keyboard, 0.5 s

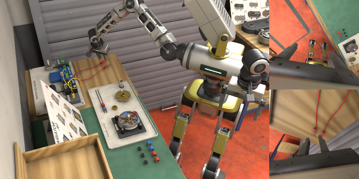R -189 994 1434, 13 93 34, -93 0 37, 30. L 364 709 704, 0 100 0, -89 0 46, 110. Base. Camera 1096, 0 66 75, 100 0 0

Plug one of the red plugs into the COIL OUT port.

R> d5 f22 w14 i6 q5 l2
